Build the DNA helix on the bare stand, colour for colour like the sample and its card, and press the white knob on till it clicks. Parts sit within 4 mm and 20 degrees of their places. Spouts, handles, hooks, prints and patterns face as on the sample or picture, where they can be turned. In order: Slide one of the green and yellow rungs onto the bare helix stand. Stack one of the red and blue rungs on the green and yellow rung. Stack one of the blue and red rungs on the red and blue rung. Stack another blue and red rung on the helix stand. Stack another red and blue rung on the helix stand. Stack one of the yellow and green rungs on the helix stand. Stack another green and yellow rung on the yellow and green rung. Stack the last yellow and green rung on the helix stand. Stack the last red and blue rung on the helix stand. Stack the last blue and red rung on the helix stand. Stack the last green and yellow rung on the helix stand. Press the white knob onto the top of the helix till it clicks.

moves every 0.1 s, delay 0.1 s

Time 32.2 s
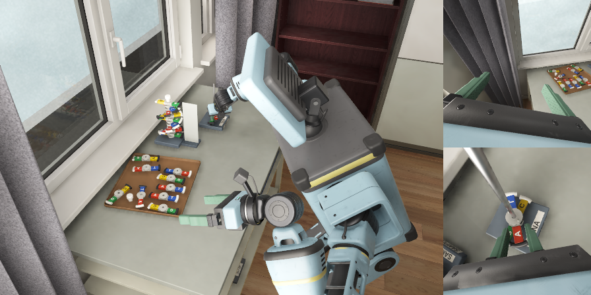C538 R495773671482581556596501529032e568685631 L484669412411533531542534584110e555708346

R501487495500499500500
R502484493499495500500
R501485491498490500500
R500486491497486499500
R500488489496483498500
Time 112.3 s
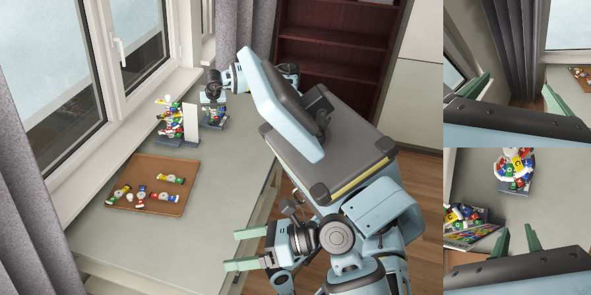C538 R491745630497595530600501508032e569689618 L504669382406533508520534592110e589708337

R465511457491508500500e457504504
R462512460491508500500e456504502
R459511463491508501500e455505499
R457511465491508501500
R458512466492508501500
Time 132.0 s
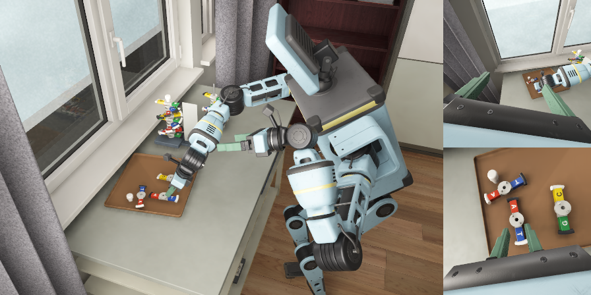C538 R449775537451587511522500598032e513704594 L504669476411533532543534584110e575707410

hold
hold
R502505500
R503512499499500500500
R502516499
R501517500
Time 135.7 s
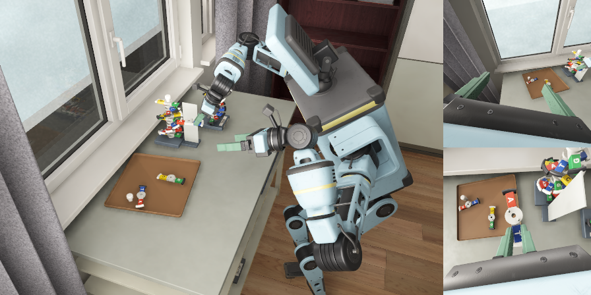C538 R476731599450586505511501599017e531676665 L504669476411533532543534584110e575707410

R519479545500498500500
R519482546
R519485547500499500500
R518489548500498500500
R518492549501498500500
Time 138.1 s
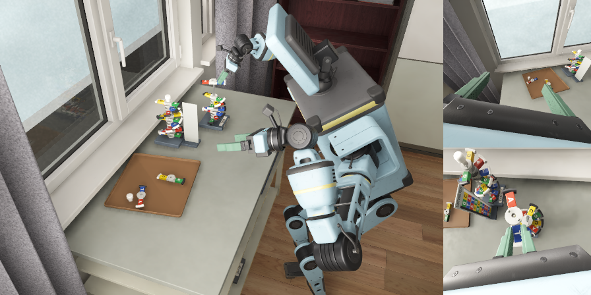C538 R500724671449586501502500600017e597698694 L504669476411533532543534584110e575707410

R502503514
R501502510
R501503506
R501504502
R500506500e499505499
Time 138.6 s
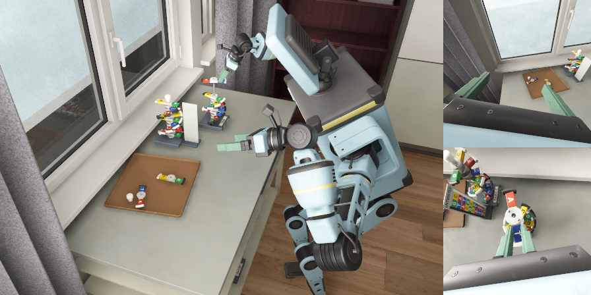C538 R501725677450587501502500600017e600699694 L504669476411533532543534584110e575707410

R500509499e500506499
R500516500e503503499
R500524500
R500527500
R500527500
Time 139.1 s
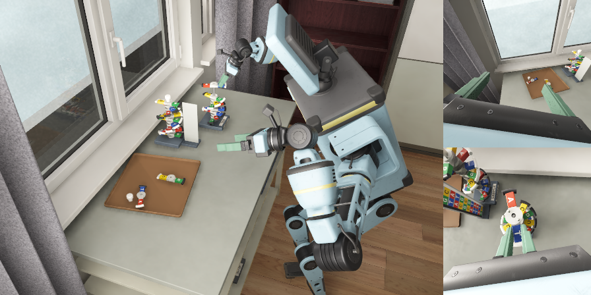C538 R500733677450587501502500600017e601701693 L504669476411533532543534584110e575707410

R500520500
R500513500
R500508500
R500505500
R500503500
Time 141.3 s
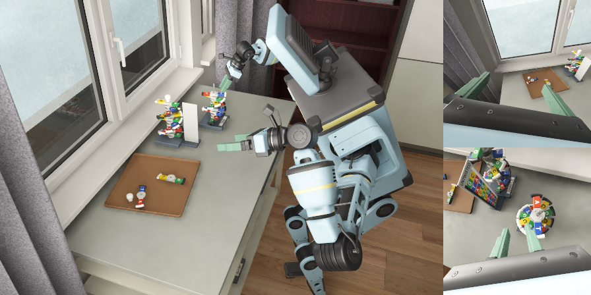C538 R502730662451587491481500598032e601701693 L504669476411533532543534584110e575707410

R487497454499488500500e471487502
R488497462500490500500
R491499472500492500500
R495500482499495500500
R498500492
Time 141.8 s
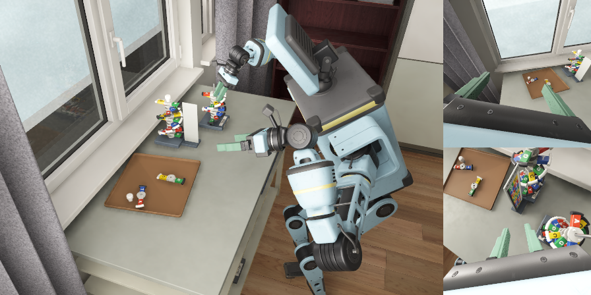C538 R496729641454587481462500593032e585693694 L504669476411533532543534584110e575707410

R499499498500499500500
hold
R500500500
hold
B502503502
B505507505
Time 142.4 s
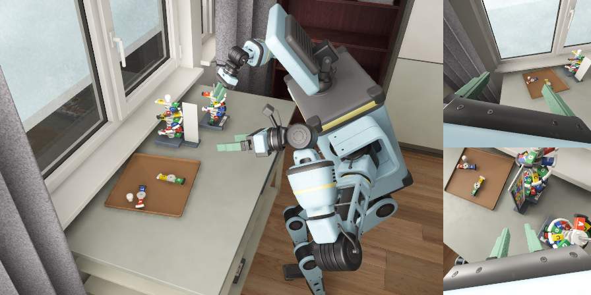C538 R496729640454587481461500592032e584692694 L504669476411533532543534584110e575707410

B508513509
B512518512
B515523515
B517526518
B519530521
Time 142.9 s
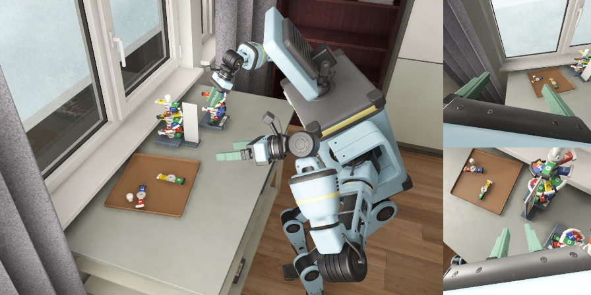C538 R489729627455587479458500591032e574692684 L503669464410533529540534585110e576707400

B521533523
B522535524
B523536525
B523536525
B523536525
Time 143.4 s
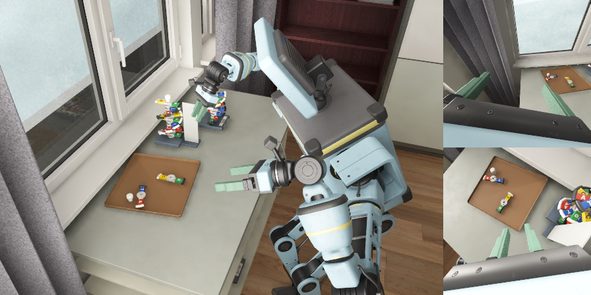C538 R473729595457587475450500586032e553692660 L502669434408533521532534588110e580707377

B522535524
B521533523
B519530522
B517527519
B515524516
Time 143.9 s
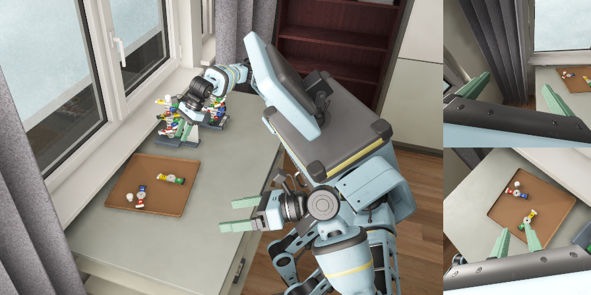C538 R460729561460587471442500581032e534692634 L503669404406533512524534591110e587707355

B513519513
B510514510
B506509507
B502504503
hold
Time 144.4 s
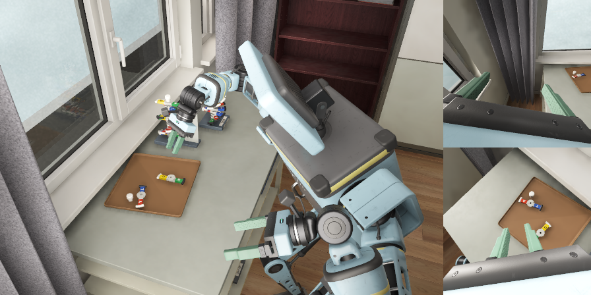C538 R454729544461587469438500579032e525692619 L505669388406533508520534592110e591707343

hold
hold
hold
hold
hold
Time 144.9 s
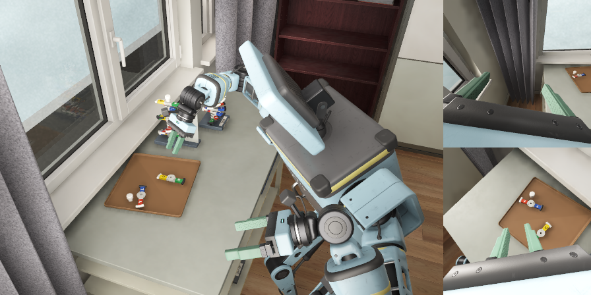C538 R454729544461587469438500579032e525692619 L505669388406533508520534592110e591707343

hold
R497504500500498500500
R493508500500495500500
R488514501500491500500
R484520502500488500500
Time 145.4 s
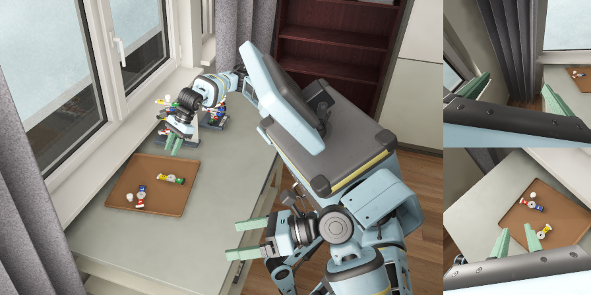C538 R452731544463587467434500575032e524692619 L505669388406533508520534592110e591707343

R480524502500485500500
R477527502500483501500
R476528502500483501500
R476529502500482500500
R476529502500482500500
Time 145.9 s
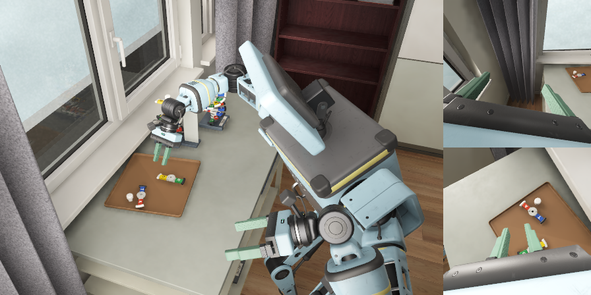C538 R440745544474587458415500552032e517690615 L505669388406533508520534592110e591707343

R476529502500482501500
R477528502500482501500
R477528503500482501500e469500477
R479527503500482501500
R480527502500482500500
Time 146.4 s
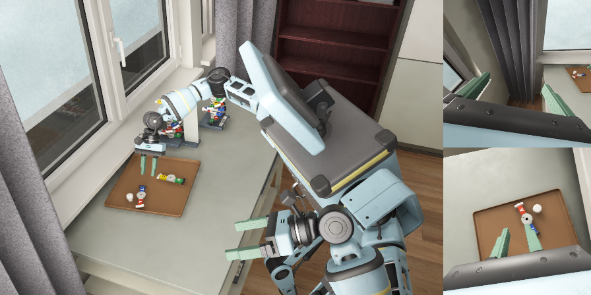C538 R427761545489586451402499520032e501689604 L505669388406533508520534592110e591707343

R484527502500484500500
R486525502500487501500
R490520502500490501500
R494513501500494500500
R497506501500497500500
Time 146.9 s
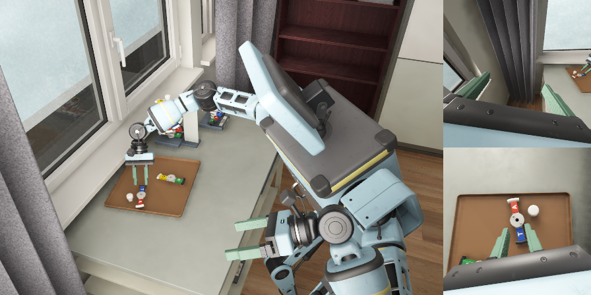C538 R420774546502586449400499495032e488697590 L505669388406533508520534592110e591707343

hold
hold
hold
hold
R501506501501501500500
R501512502501502500500
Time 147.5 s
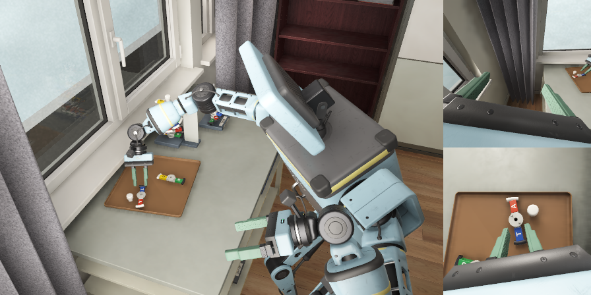C538 R419775546503586449400499494032e487698588 L505669388406533508520534592110e591707343

R501516502
R500516501
R500514500
R500509499
R500504500
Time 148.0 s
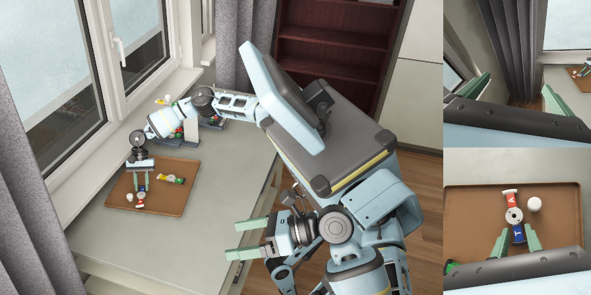C538 R420783547502587450400500495032e487702587 L505669388406533508520534592110e591707343

R500501500
hold
R500500500500500500468
hold
hold
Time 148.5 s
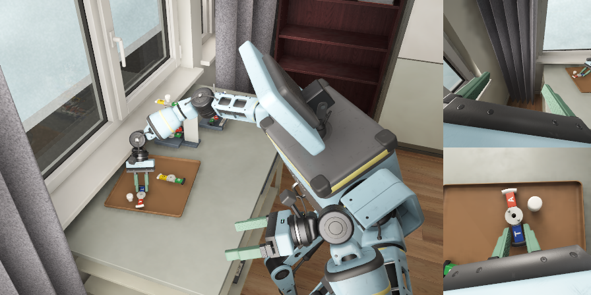C538 R420784546502587450400499495020e487702586 L505669388406533508520534592110e591707343

hold
hold
hold
R500493500
R500486500500501500500
R500479501500504500500
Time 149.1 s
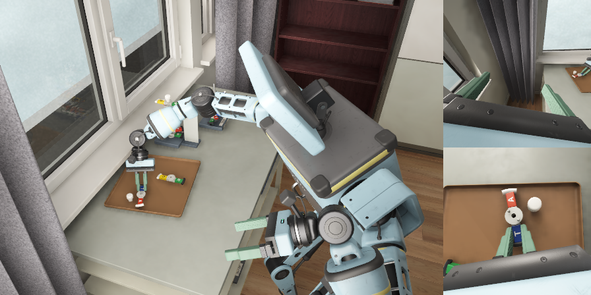C538 R419782546502587450400499495017e487702587 L505669388406533508520534592110e591707343

R501475502500508500500
R501474503499513500500e514481519
R501476504499517500500
R502476506500519500500
R503477507500519500500
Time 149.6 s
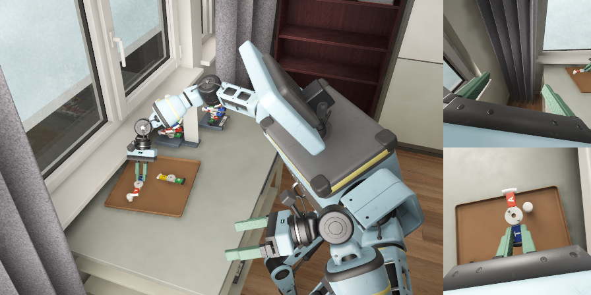C538 R420769548490586451402499518017e493693596 L505669388406533508520534592110e591707343

R504478508500518500500
R505479509500518500500
R506479509499519500500
R507480510499519500500
R508481512500519499500
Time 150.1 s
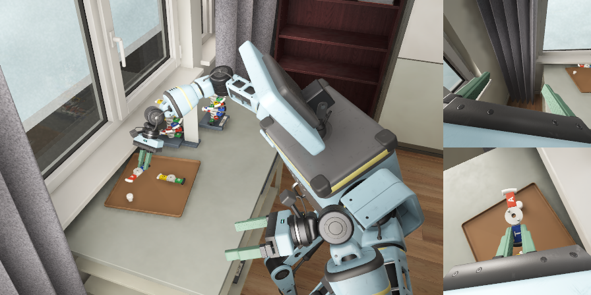C538 R423757553473586457414499552017e504689607 L505669388406533508520534592110e591707343

R509482513500519499500
R510483513500519500500
R512483514500519500500
R513484515500519499500
R513485516500519499500
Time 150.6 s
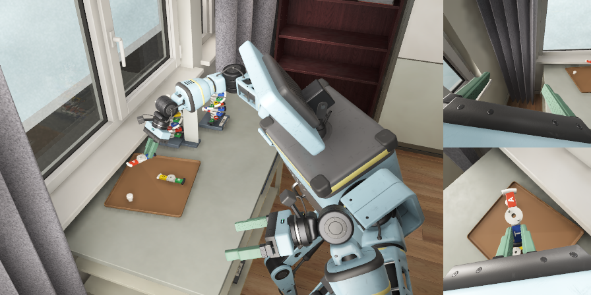C538 R428747561460586469438500579017e516690615 L505669388406533508520534592110e591707343

R514485517500519500500
R514485517500518500500
R514485517500518500500
R515486517500519500500e516509504
R515486517500519499500e514510504
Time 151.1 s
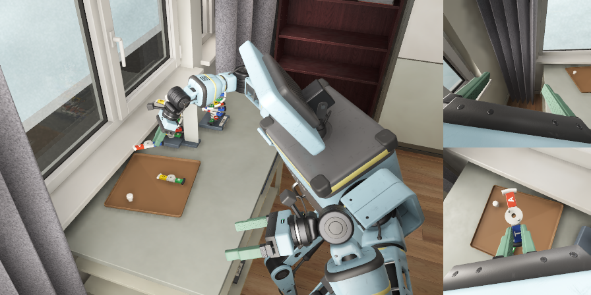C538 R436739571452586485470500595017e527694620 L505669388406533508520534592110e591707343

R515486517500519499500
R516486517500519500500
R515485517500519500500
R515485517500518500500
R516486517500518499500
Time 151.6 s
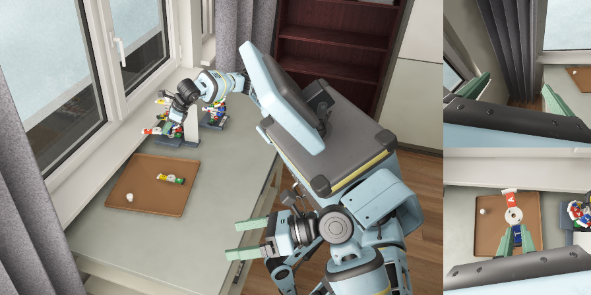C538 R444730580450586502506501600017e534698622 L505669388406533508520534592110e591707343

R516487517500519499500
R515487518500519500500
R515487518500518500500
R515488518500519500500
R515490519500519500500
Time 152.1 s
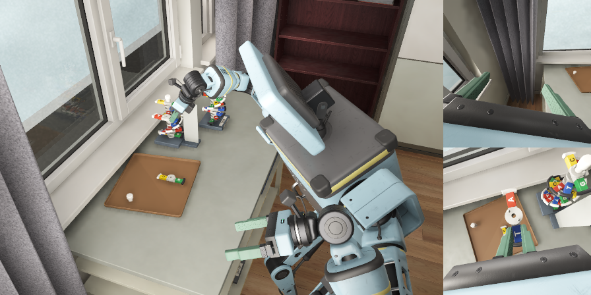C538 R453723590454587519540501591017e538699623 L505669388406533508520534592110e591707343

R515491519500519499500
R515491520500519499500e503495501
R514492520501518500500e504494501
R514493520501518500500
R514494520500519500500
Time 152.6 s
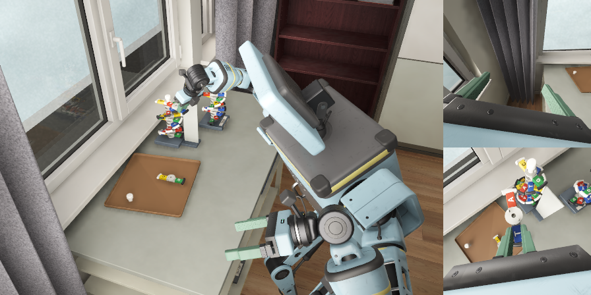C538 R461718602464587534570501571017e540698623 L505669388406533508520534592110e591707343

R514496521500519500500e506493502
R514497521500518499500e506489502
R514497521500518499500e506489502
R513497522500519500500e507488501 Le501499500
R513499522500519500500e508488501
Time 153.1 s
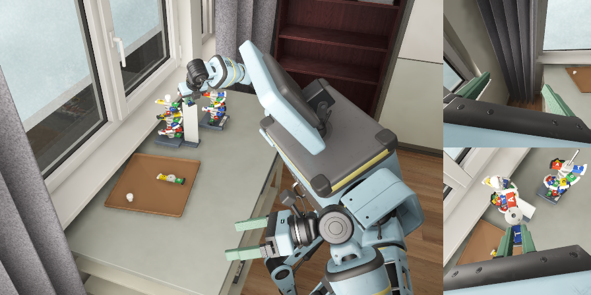C538 R468716613479587544591501542017e543694624 L505669388406533508520534592110e591707343

R513500522500519500500e506487500
R512500522501519500500e508486501
R512501523501518500500e506486500
R511502523500518500500e507485500
R511504523500519500500e504484499
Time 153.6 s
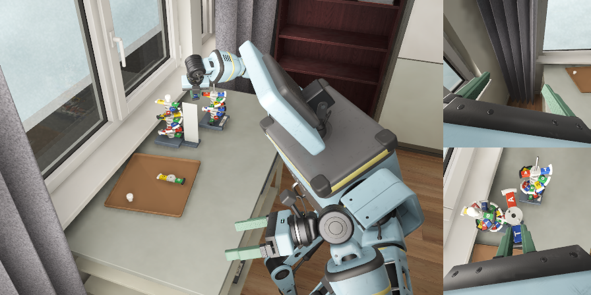C538 R475716626496587549600501507017e547686624 L505669388406533508520534592110e591707343

R511505524500519500500e505484499
R511505524500518500500e502483498
R511505523500519500500e501484498
R511505523500519500500e498483497
R510504524500518500500e498483497
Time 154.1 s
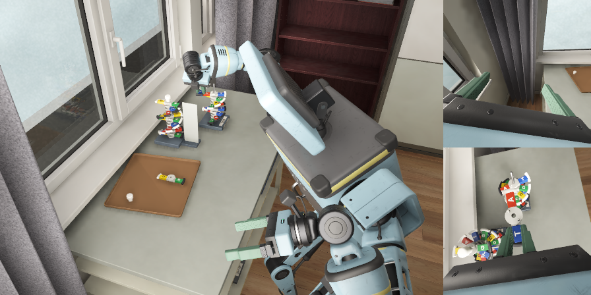C538 R480719639514587546595500470017e549678624 L505669388406533508520534592110e591707343

R510505523501518500500e496486497
R511505523501519500500e495485496
R511505523500519500500e492487496
R510504522500518501500e492494498
R510505521500518500500e491497498
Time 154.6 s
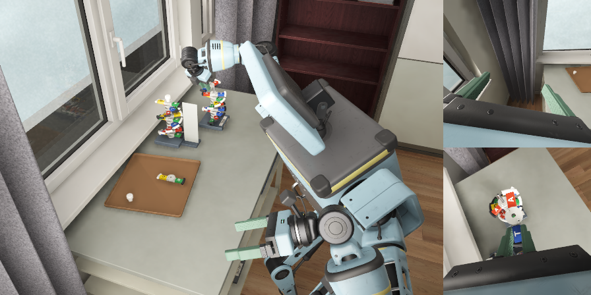C538 R486722652530587538579500438017e546669622 L505669388406533508520534592110e591707343

R509505520500516500500e489497498
R507504517500514500500e490501499
R505503512501510500500e493503500
R504502508501507500500
R502500504
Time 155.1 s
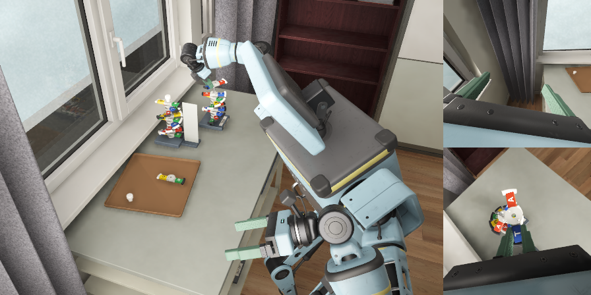C538 R489724662539587530560500420017e541669621 L505669388406533508520534592110e591707343

hold
hold
R500500500
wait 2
R499500505
R497501512
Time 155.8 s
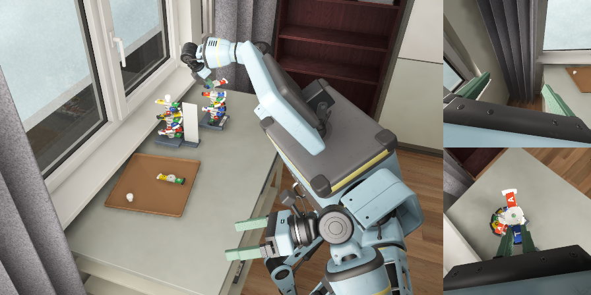C538 R490724662539587529559501419017e541669621 L505669388406533508520534592110e591707343

R496503519500501500500
R496503523
R496502520
R497502514
R499503507
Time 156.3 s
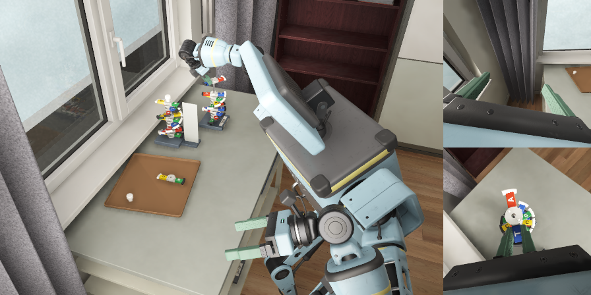C538 R488725672539588528558500418017e534674620 L505669388406533508520534592110e591707343

R500504502500500499500
R500506500
R500509500
R500512500
R500516500
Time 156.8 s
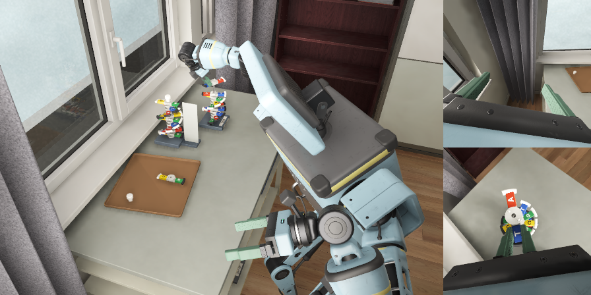C538 R487729673540587528558500418017e532676620 L505669388406533508520534592110e591707343

R500518500
R499517500
R499514500
R500511500
R500508500
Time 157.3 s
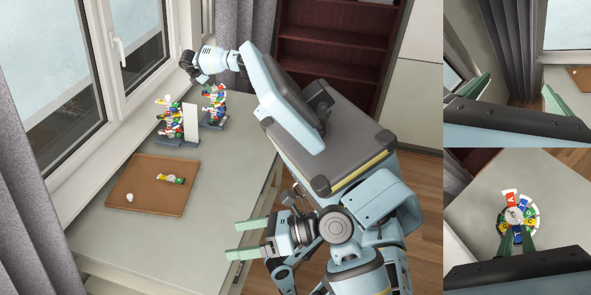C538 R487738673540587528558500418017e531678620 L505669388406533508520534592110e591707343

R500506500
hold
hold
hold
R500500500500500500515
hold
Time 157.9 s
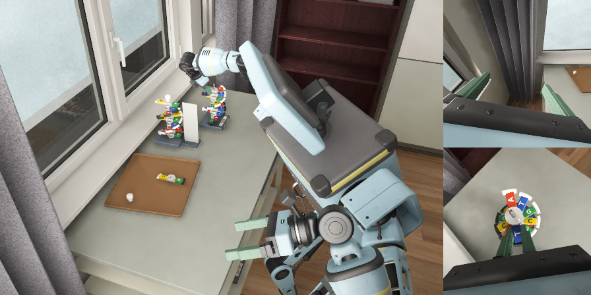C538 R487740673540587528558500418017e531678620 L505669388406533508520534592110e591707343

hold
hold
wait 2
R498494499
R495487497
R493480495500496500500
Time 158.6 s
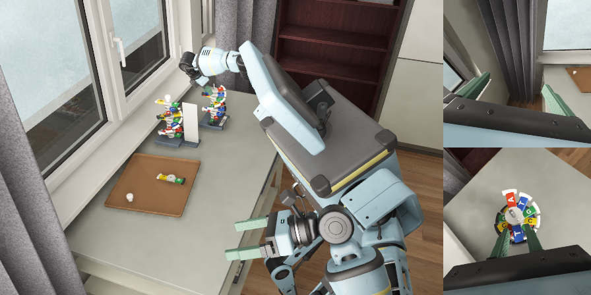C538 R487739673540587528558500418032e531678620 L505669388406533508520534592110e591707343

R492477492500491500500
R495481485501486500500e517486502
R499489478501483499500
R504498472500482499500
R507505467500482500500
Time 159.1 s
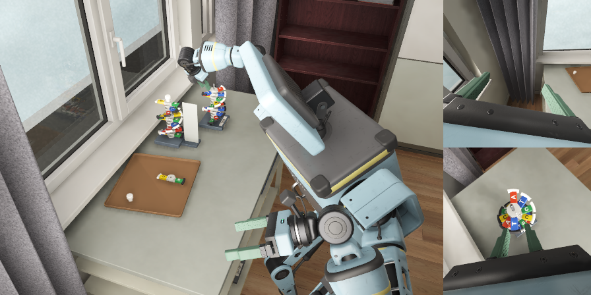C538 R484729666534587537573500431032e538672621 L505669388406533508520534592110e591707343

R509509464500482500500
R510509463500482499500
R508510463500482499500e522490498
R505510464500481500500e517493498
R502511465500481500500e513495498
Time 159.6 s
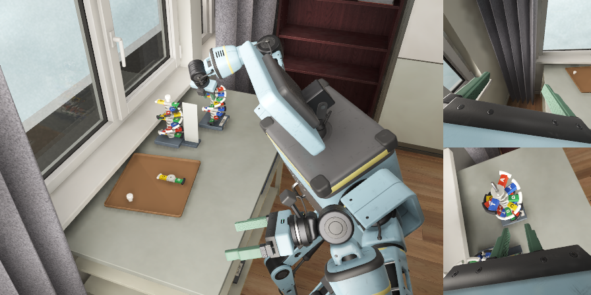C538 R489733647520586548592501461032e552662620 L505669388406533508520534592110e591707343

R501511465500482500500
R498511466500482500500
R495512466500482499500
R492514467500482499500
R490514467501482500500
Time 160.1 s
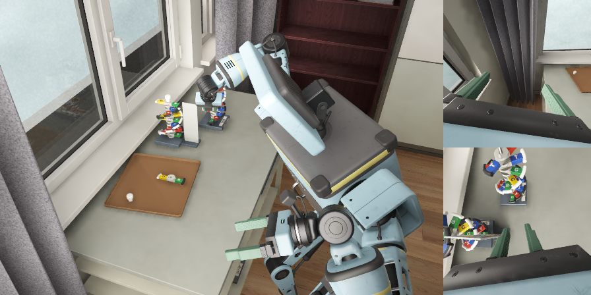C538 R490739628502585553600501496032e555660619 L505669388406533508520534592110e591707343

R487514467501482500500
R485514467500482500500
R482515468500481500500
R480516468500481501500
R479517468500482501500
